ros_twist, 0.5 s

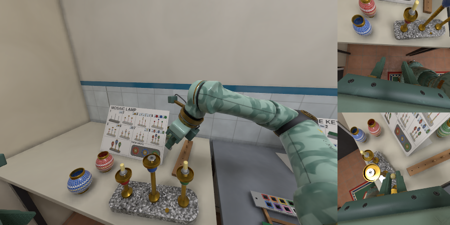R 471 -259 241, 47 17 -87, 35 -93 1, 14. L 483 97 180, 23 -45 -86, -89 -46 0, 45. Base. Head -36 20. Camera 201 -55 482, 76 -55 -34, -59 -81 0

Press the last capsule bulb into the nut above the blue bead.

right_twist: {linear: {x: -0.040, y: 0.101, z: 0.037}, angular: {x: 0.00, y: -0.01, z: 0.42}}
right_gripper: {position: 0.000}
left_twist: {linear: {x: 0.000, y: 0.000, z: 0.000}, angular: {x: 0.00, y: 0.00, z: 0.00}}
left_gripper: {position: 0.045}
cmd_vel: {linear: {x: 0.000, y: 0.000}, angular: {z: 0.000}}
head: {pan: 0.00, tilt: 0.00}
